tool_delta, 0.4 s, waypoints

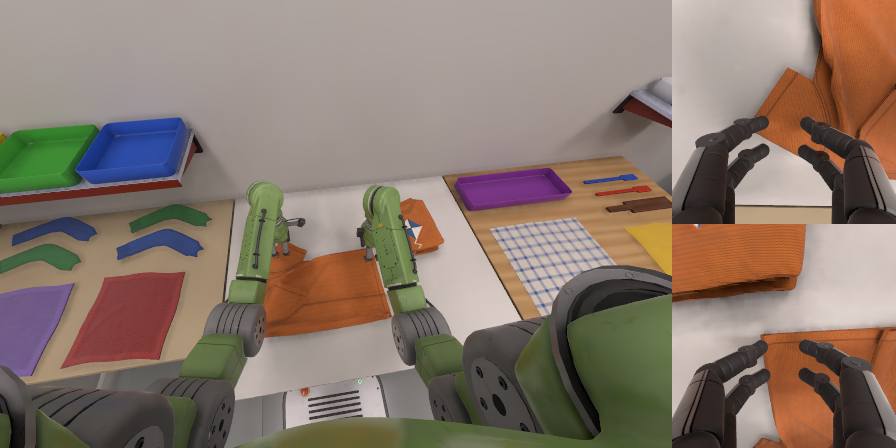R 114 726 401, 0 100 2, 14 2 -99, 34, tips 19 -25 147, 18 25 147, -18 25 147, -18 -25 147. L -181 726 415, 0 100 1, 13 1 -99, 34, tips 18 25 147, 18 -25 147, -18 -25 147, -18 25 147. Base. Head -8 55. Camera 1602, 0 82 57, 100 0 0

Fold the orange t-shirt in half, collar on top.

R500491505498500500499i500500500m500500500r500500500 L503489505498500500499t500500500i500500500m500500500r500500500 B500500500
